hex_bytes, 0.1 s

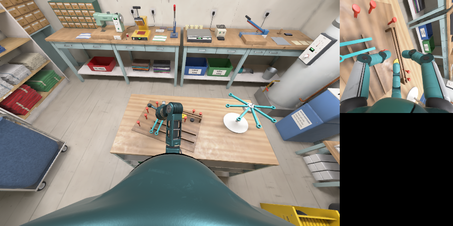R -38 626 469, 0 71 71, 85 -37 37, 30, tips 0 -23 152, 20 12 153, -20 12 153. Base. Head 3 55. Camera 1631, 0 82 58, 100 0 0

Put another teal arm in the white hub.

7DD79D8397DE8435F8CB6800800800800800800800800800800800800800800
